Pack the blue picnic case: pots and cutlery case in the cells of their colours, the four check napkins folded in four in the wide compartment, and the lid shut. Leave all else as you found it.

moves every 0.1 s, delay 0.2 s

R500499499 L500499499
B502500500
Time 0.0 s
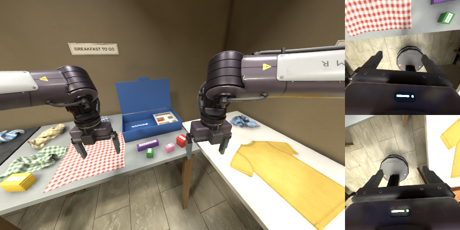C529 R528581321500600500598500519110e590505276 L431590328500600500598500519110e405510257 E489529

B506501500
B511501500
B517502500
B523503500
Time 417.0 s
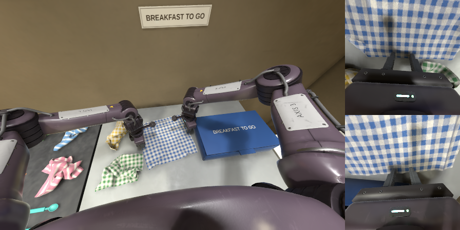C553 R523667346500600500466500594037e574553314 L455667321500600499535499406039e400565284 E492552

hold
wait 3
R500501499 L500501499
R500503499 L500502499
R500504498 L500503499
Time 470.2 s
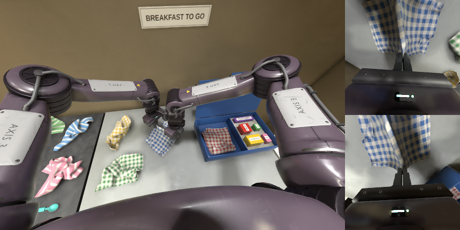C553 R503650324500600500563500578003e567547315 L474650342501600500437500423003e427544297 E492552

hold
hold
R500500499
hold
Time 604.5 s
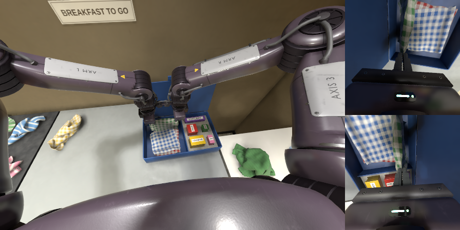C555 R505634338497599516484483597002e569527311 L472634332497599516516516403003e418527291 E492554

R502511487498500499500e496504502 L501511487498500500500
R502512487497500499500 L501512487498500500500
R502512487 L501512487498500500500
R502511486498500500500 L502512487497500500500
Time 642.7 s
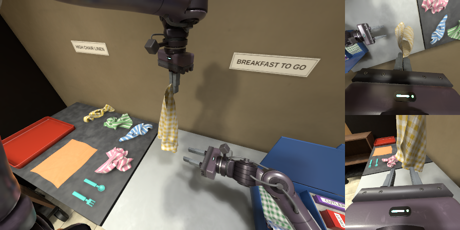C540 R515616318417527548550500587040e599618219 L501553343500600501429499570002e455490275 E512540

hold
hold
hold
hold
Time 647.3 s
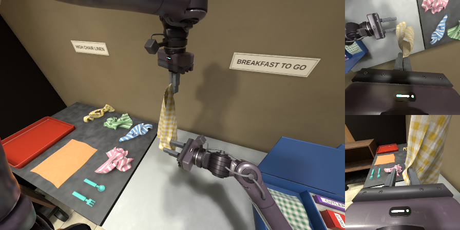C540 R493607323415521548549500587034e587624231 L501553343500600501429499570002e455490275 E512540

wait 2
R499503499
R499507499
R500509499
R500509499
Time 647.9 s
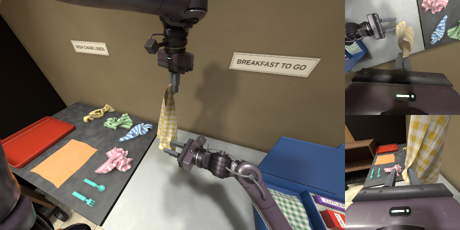C540 R493608323415521548549500587034e587624231 L501553343500600501429499570002e455490275 E512540

R499508499
R499508499
R499508499
R500508499
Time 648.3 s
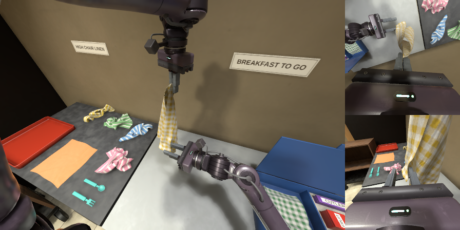C540 R493612323415521548549500587034e587625229 L501553343500600501429499570002e455490275 E512540

R500508498
R499508498
R499505499500501500500
hold
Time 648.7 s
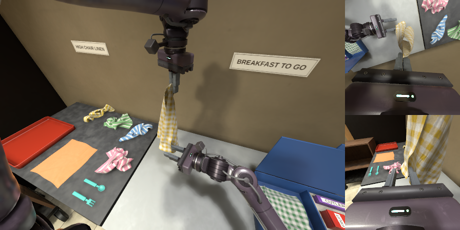C540 R493616323415521548549500587034e587625227 L501553343500600501429499570002e455490275 E512540

hold
hold
hold
R498501500
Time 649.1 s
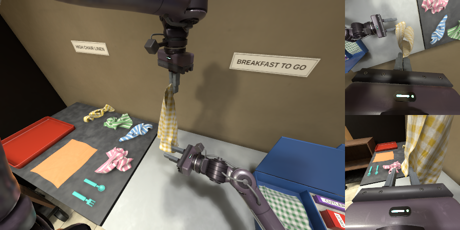C540 R493617323415521549550500587034e586625226 L501553343500600501429499570002e455490275 E512540

R496502502
R495502503
R495502502501499500500
hold
R499500499
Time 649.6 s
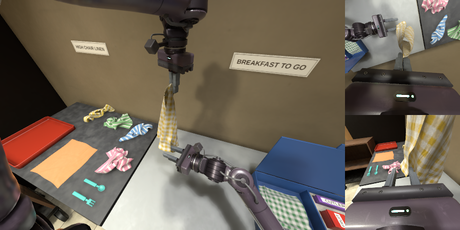C540 R492618324415521549550500587034e585626227 L501553343500600501429499570002e455490275 E512540

hold
hold
hold
R499500499500500499466
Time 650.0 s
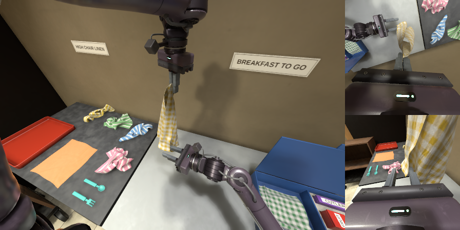C540 R491619324415520548549499587034e585626227 L501553343500600501429499570002e455490275 E512540

hold
hold
hold
hold
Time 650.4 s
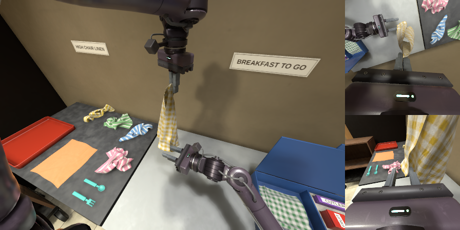C540 R491619324415521548549499587034e585626228 L501553343500600501429499570002e455490275 E512540

hold
hold
hold
hold
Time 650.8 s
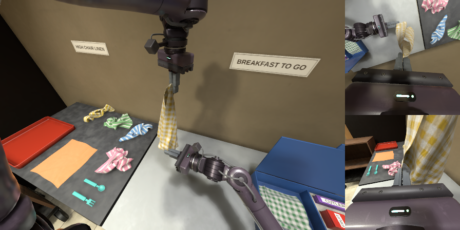C540 R491619324415521548549499587002e585626228 L501553343500600501429499570002e455490275 E512540

hold
hold
hold
hold
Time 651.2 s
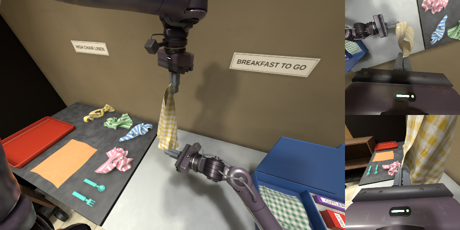C540 R491619324415521548549499587002e585626228 L501553343500600501429499570002e455490275 E512540

hold
hold
hold
hold
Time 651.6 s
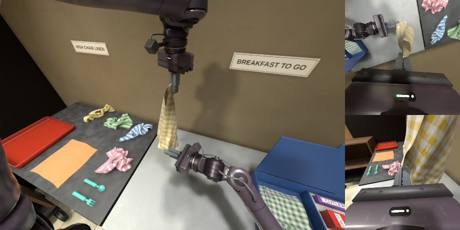C540 R491619324415521548549499587002e585626228 L501553343500600501429499570002e455490275 E512540

hold
hold
hold
hold
hold
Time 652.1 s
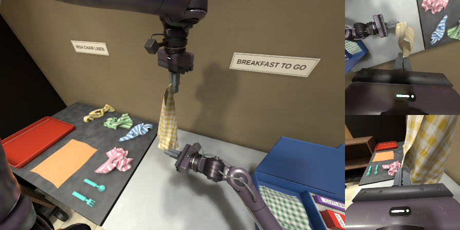C540 R491619324415521548549499587002e585626228 L501553343500600501429499570002e455490275 E512540

hold
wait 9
R502499499 L499500498500501500500
R511497497498499496500 L499501496500506500500
R522496494495498492500 L499503493500510499500e496502505
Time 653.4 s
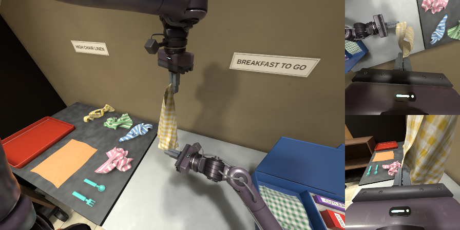C540 R491619324415521548549499587002e585626228 L501553343500600501429499570002e455490275 E512540

R527495493494497490500 L500504492500512499500e495502506
R527496492495496490500 L499504493499512500500e496500502
R526496493495496490500 L499503493499512500500e497500502
R526495493495497490500 L499503492500512500500e495502504
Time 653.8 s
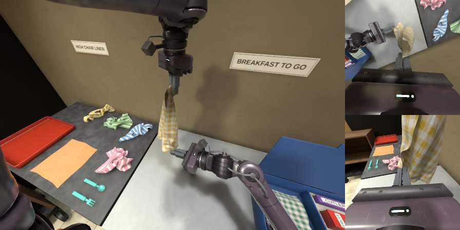C540 R500617323416532544547499588002e592622231 L501554341500600500439500579002e453490276 E512540

R526495492494497490500 L498504493500512500500
R525495493494497490500 L498505493500512500500
R524493494495497491500e518478517 L499505493500511500500
R524492495496497490500e522473516 L499505493500509500500e495502505
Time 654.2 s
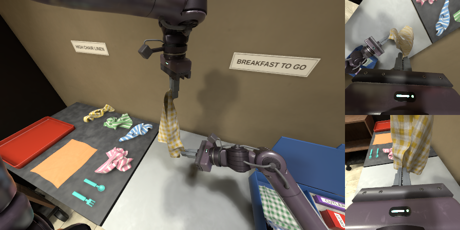C540 R512616320421548537542500591002e601614237 L501556338500600499454500589002e450490276 E512540

R523491495497497490500e522469516 L500506493500508499500e494504508
R522490495496497490500e520469515 L499507494500508500500e494504507
R521491495496497490500e517469514 L499507494500508500500e496503505
R522491495496497490500e515469512 L499507493500508500500
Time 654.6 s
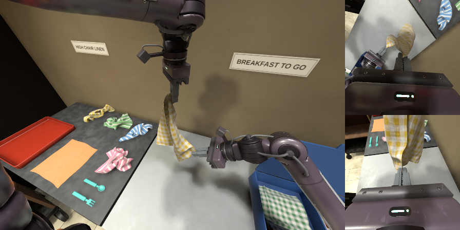C540 R523612318427562531539499592002e611603243 L501559336501600500468501595002e446490277 E512540

R522490495496497490500e513469512 L499507493500508500500
R522490495496497490500e512468511 L499507493500508500500
R522490496497497490500e512464508 L499507494500508499500e495505507
R522490496497497491500e512459505 L499506494500508499500e495505509
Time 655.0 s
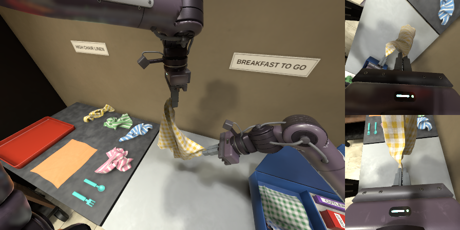C540 R533609316437574524534499594002e618589248 L501563333500600500481500598002e444491278 E512540

R522489496496497490500e511456503 L499507494500508500500e497504507
R522488495496497490500e508455502 L500508494500508500500
R521486496496497489500e504451503 L501510493500509500500
R520484497497497488500e500449504 L501511493500509500500
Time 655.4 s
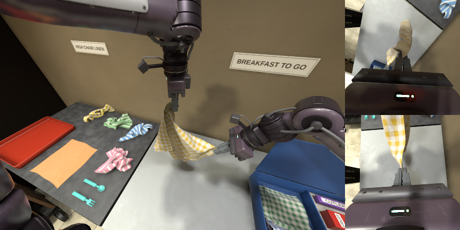C541 R544604315448584517530500595002e623571250 L501566331500600500493500600002e441492280 E512540

R520482497497497487500e496449504 L501511494500509500500e497508511
R520482498497497487500e493449502 L501512493500509500500
R520481498497497487500e489448500 L501512493500509500500
R521481497497497486500e485448499 L502512493500510499500
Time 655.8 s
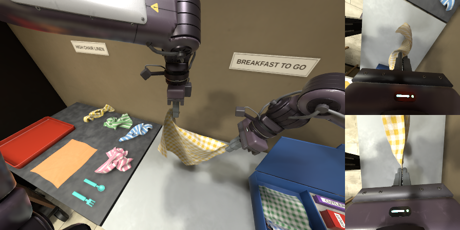C540 R554598313463592510526500597002e624549250 L503571329500600499507500600002e439494283 E512540

R522481497497497486500e481450499 L503512493500510499500
R522480498497497487500e477453498 L502513493501509500500
R522480498497497487500e474455497 L502513493500509500500
R521480497497497487500e472459497 L502512493500510500500
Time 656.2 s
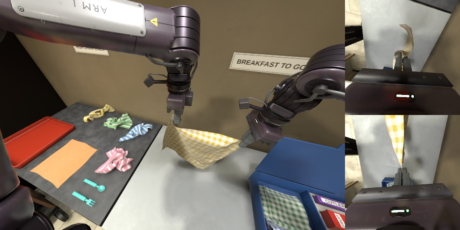C540 R564590313482598504521500598002e618526249 L504577326500600499522501598002e438495285 E512540

R514486498498498490500e479473499 L501508495500507500500
L498503498500502500500
hold
hold
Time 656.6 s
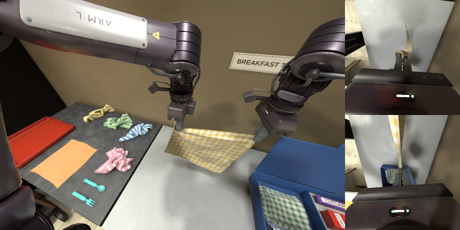C540 R572582313498600500517500599002e609510247 L506582324501600499534500594002e438496286 E512540

hold
R501500498
R501500498
hold
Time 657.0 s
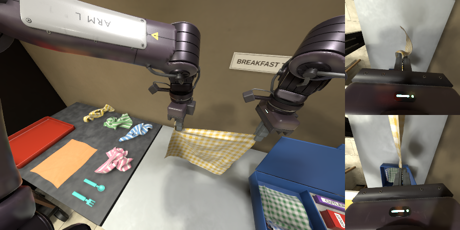C541 R572582313499600500517500599002e608509247 L506582324502600499534500594002e438497286 E512540

hold
hold
E497502
E480510
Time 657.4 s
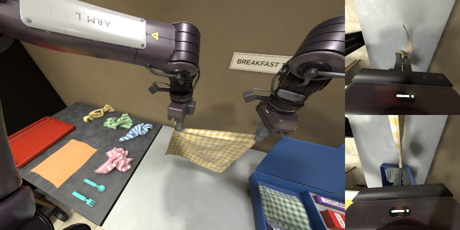C540 R572582313499600500517500599002e608509247 L506582324502600499534500594002e438497286 E512540

E456521
E437530
E438529
E458520
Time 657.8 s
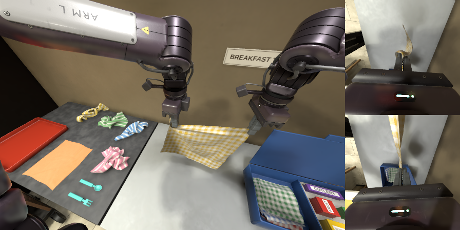C543 R566581318499600500509500600002e606508255 L499581324502600499527500596002e433496282 E508542

hold
hold
hold
hold
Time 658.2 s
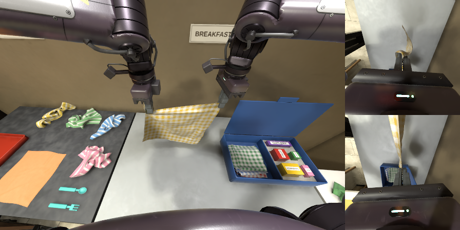C548 R545579331499600500488500599002e598506278 L479579323502600500506500600002e423493267 E495548

hold
hold
hold
R499501499 L496500498500499503500
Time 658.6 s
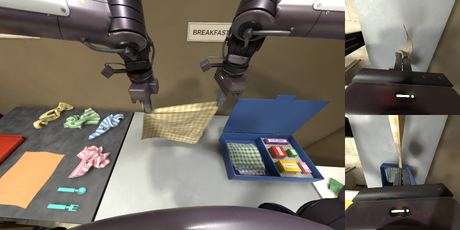C549 R544579331499600500487500599002e598506279 L478579323502600500505500600002e423493267 E495548

R497501500e492495502 L497500499
R498500500 L497500499500499503500
R499500499500500499500
hold
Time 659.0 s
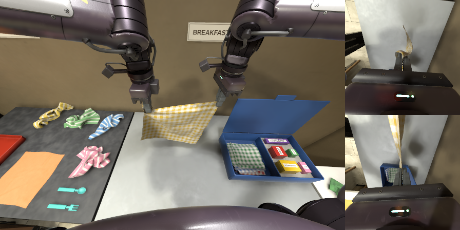C549 R543579331499600500488500599002e597505278 L478579323500600500505500600002e424493267 E495548

hold
R500500499
hold
hold
hold
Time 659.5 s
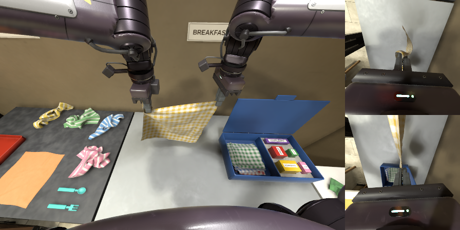C549 R543579332500600499487501599002e596504278 L478579323499600500505500600002e425493267 E495548

hold
hold
R499501498 L499499499500493500500
R497501498e496497500 L500499499500487500500
R496501498e494494499 L501499499500485501500
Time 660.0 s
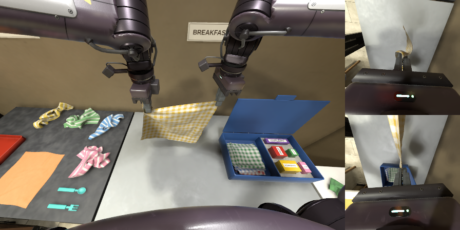C549 R543579332500600499488500599002e596504278 L478579323499600500503500600002e425493267 E495548

R495500497501500500500e495495499 L501499499500485500500
R496500497 L502499499501485500500
R496500497 L502499499501484500500
L501499499500484500500
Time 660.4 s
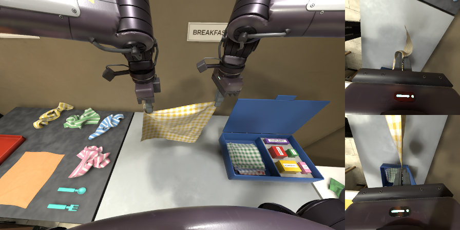C549 R542579331500600500488500599002e594502277 L479579323499600500480500598002e425494269 E495548

L500499499500484500500
R498499499 L500499499500483500500
L500499499500483500500
L500500499501483500500
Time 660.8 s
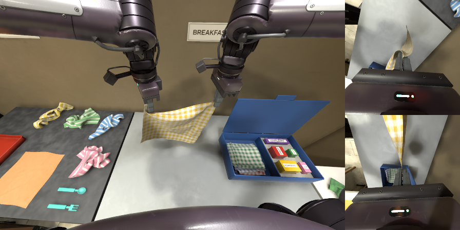C549 R541579331500600500488500599002e594502277 L480579323499600500457500590002e425495270 E495548

R499500498 L499500498501483500500
L499499498500484499500
L499499499500484500500
L499500499500483500500e503499500
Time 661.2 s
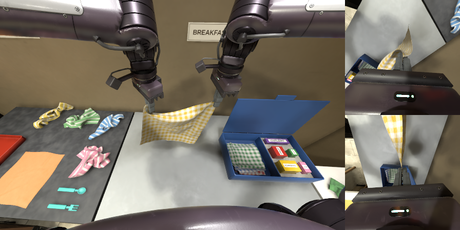C549 R541579331500600500488500599002e594502277 L480579323499600500435499576002e424497272 E495548

L500500498500483500500e504496497
L500499498500483500500
L500499498501484500500
L499500499501484500500
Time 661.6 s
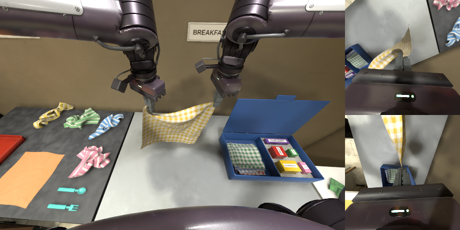C549 R541579331500600500488500599002e594502277 L480579323499600500417499556002e424497272 E495548

L498500499500483500500
L498499499500483500500e503499499
L499499498500483500500e504495496
L500499498500483500500
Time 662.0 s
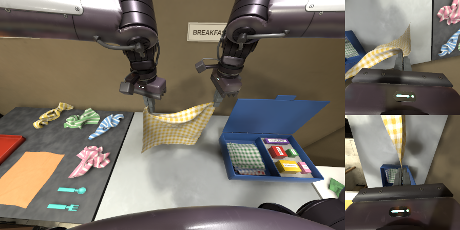C549 R541579331500600500488500599002e594502277 L480579323499600500406499533002e423498273 E495548

R500499498 L499499498500484500500
L498500499500484500500
L498500499501483500500
L499500499501483500500e502499499
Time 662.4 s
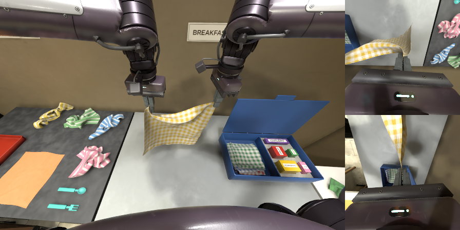C549 R541579331500600500488500599002e594502278 L480579323499600500400499508002e423497272 E495548

L499499498500483500500e505495496
R500499498 L500499498500484500500
L499499498500484500500
R500499499 L499500499500483500500
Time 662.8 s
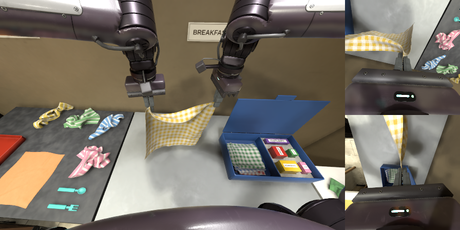C549 R541579331500600500488500599002e594502277 L479579323499600500402499481002e424497272 E495548

L498500499500482500500e501500500
L499499499500482499500e503496496
R500499498 L499499498501482500500
L499499498501482500500
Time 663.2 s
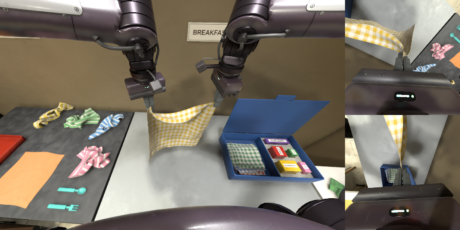C549 R542579331500600500488500599002e595502277 L479579323499600500410499456002e423497272 E495548

L499500498500482500500
L498500499500482500500
R500500500 L499500499500483500500e502499500
L499499499500483500500e504495496
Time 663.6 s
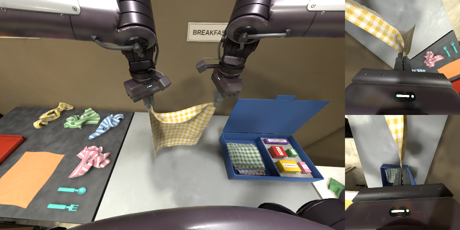C549 R542579331500600500488500599002e595502277 L479579323499600500426499432002e423498272 E495548

R500499498 L499499498500482500500
L499499498500482500500
L499499499500482500500
R500499499 L498500499500482500500e502499499
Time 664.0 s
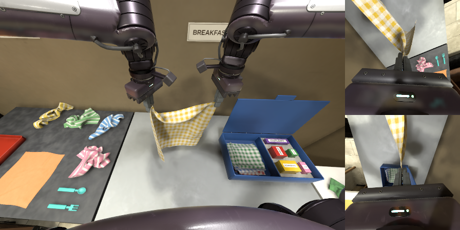C549 R542579331500600500488500599002e595503277 L479579323499600500448499415002e423497272 E495548

L498500498501482500500e503496496
L499499498501483500500
R500499498 L499499498500483500500
L498500499500482500500
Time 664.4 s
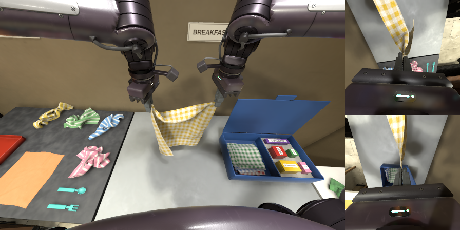C549 R542579331500600500488500599002e595503277 L478579323499600500473500404002e423497271 E495548

L498500499500482500500e500502502
R500500499 L499499499500482500500e502498499
L499499498500483500500e503496497
R500499498 L499499498500490500500
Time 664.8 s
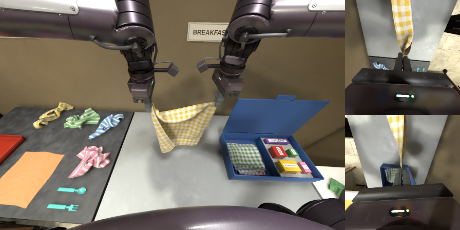C549 R542579331500600500488500599002e595503277 L478579323499600500501500400002e422498272 E495548

hold
hold
hold
hold
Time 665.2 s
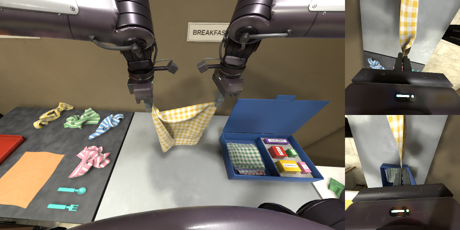C549 R543579331500600500488500599002e595503277 L478579323499600500513500401002e423497271 E495548

hold
hold
hold
hold
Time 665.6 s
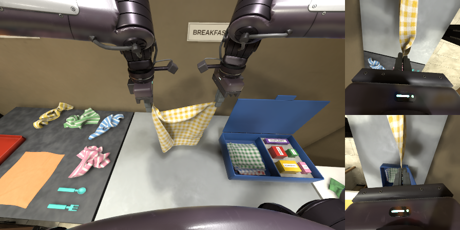C549 R543579331500600500488500599002e595503277 L478579323499600500513500401002e423497271 E495548

R499499498 L500499498
hold
hold
hold
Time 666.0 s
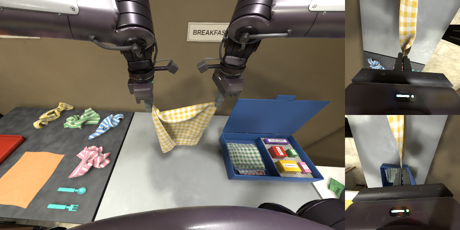C549 R543579331500600500488500599002e595503277 L478579323499600500513500401002e423497271 E495548

hold
hold
hold
hold
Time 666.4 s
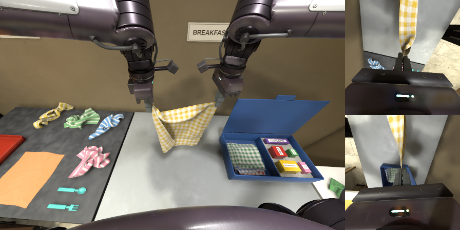C549 R543579331500600500488500599002e595503277 L478579323499600500513500401002e423497271 E495548

hold
hold
L499500498501507499500
R499499499500499500500 L500500499501514499500
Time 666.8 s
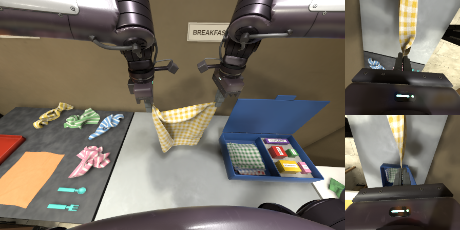C549 R543579331500600500488500599002e595503277 L478579323499600500513500401002e423497271 E495548

L499499499500516500500
R499499499 L499499499500517500500
R499499499 L500500499500517500500e505496497
L500500498500517500500
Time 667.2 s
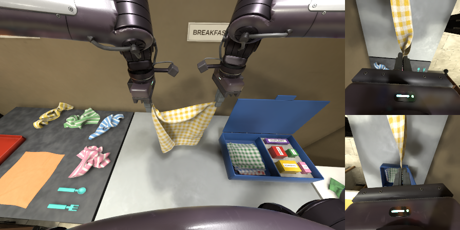C549 R543579331500600500487500599002e595503277 L478579323500600500492500400002e423496271 E495548

R499499499 L500499498500517500500
L500500499500517499500
R499499499 L500500499500517499500
L499499498501516500500
